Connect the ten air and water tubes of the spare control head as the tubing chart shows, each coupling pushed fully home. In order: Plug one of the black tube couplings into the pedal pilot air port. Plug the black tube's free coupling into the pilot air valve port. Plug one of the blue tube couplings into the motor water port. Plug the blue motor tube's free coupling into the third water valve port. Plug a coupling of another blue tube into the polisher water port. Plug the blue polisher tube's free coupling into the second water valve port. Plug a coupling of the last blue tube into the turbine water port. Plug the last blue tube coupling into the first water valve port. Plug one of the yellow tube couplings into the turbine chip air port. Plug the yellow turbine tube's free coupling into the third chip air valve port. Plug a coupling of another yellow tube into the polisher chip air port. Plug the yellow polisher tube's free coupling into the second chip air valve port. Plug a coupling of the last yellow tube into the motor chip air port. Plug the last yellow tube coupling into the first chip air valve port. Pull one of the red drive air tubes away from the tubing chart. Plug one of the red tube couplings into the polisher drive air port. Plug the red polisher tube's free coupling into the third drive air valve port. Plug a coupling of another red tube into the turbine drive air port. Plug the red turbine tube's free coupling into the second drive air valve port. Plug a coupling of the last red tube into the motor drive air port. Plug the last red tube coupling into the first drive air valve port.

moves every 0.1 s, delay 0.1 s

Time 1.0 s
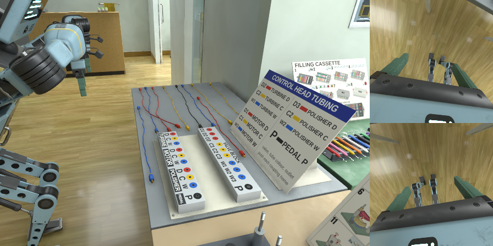C528 R394583478500600500537500407110e403543402 L367585564500600500538500407110e312545616

hold
B501499499
B504496497
B507492494
B511488491
B515484487
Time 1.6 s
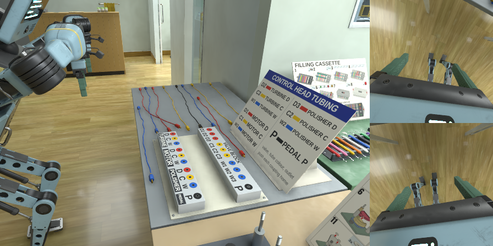C528 R396583476500600500536500407110e405543400 L370585563500600500537500407110e315545614

B518480484
B521477482
B524474480
B526471477
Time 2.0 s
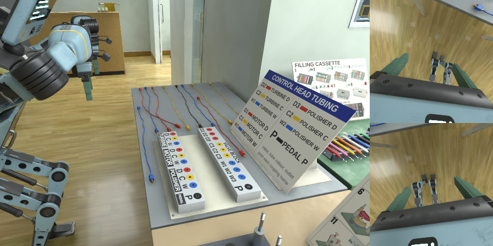C528 R406583466500600500532500405110e411543390 L384585554500600500533500406110e331545608

B528468475
B531465473
B533463472
B534462471
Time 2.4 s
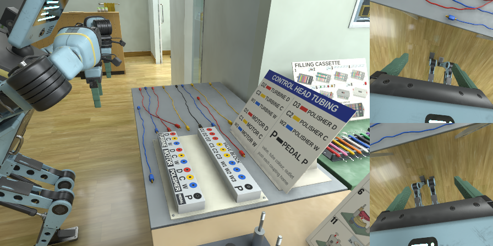C528 R421583449500600500525500403110e420543373 L405585539500600500526500403110e357545596

B534462470
B535461469
B536460469
B536459469
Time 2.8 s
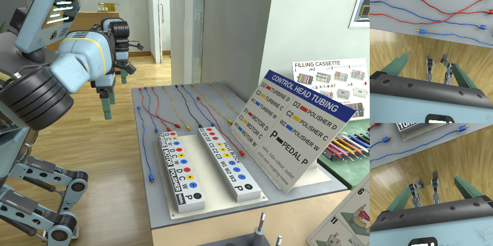C528 R438583427500600500516500401110e430543352 L430585518500600500517500401110e387545579

B535460469
B534462470
B533463471
B531465473
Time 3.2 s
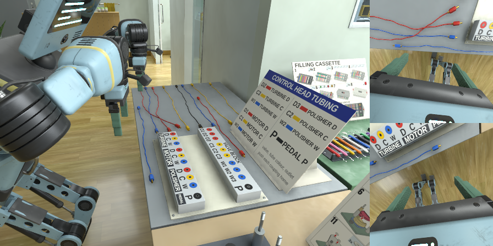C528 R453584403500600500507500400110e438543329 L453585494500600500508500400110e416545559

B529467475
B527470477
B525473478
B522476481
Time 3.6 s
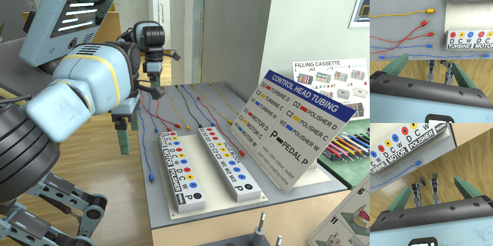C528 R464584382500600500499500400110e443543309 L471585472500600500500500400110e439545540

B519479484
B516483487
B512487489
B508491492
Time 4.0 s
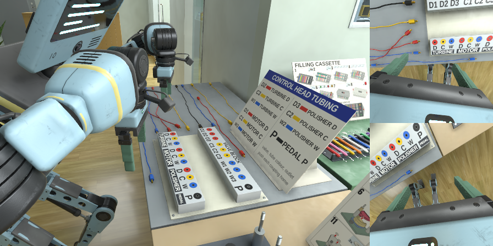C528 R470584367500600500494500400110e446543295 L482585457500600500495500400110e453545527

B505495496
hold
hold
hold
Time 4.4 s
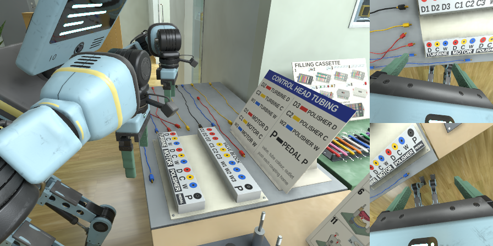C528 R471584363500600500493500400110e447543292 L485585453500600500494500400110e457545523

hold
hold
hold
hold
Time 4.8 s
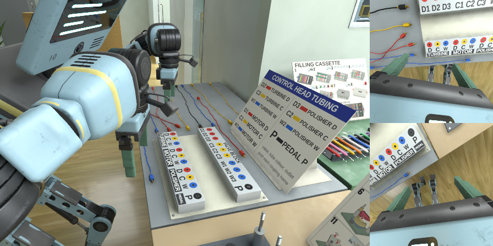C528 R471584363500600500493500400110e447543292 L485585453500600500494500400110e457545523

R500499500 L500499500
R500494500e508510501 L500494500e507509499
R499486501e513514503 L499486500e511513498
R500480501e513510505 L500479500e511509496
R500474500500500499500e511503507 L500474500500500499500e510503493
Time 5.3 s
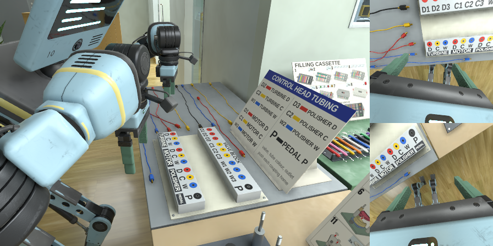C528 R471580363500600500493500400110e449546292 L485582453500600500494500400110e460548523

R499472500e508498507 L500472500e508497493
R499476500e506494506 L500477500e505493494
R500479500e505492506 L500479500e504491495
R501478500e504490506 L500478500e503490495
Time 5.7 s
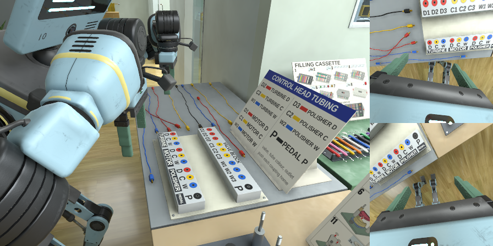C528 R471569363501600500493500400110e453546295 L484570453501600500494500400110e463547520

R500478500e503489506 L500478500e502488495
R500479500e501487505 L500480499e501485497
R500481500e499484503 L500480500e498483497
R500484500e497483501 L500484500e498483498
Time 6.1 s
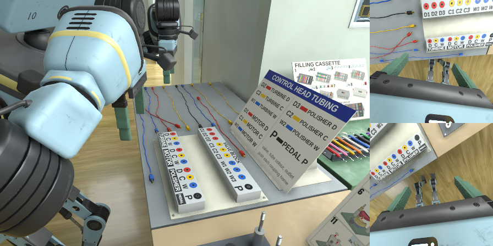C528 R471559363501600500493500400110e454541297 L484561453501600500494500400110e464542518

R500489500500500501500e496485500 L501490500500500501500e496485501
R501497500e498493500
Re499499499
L500502500
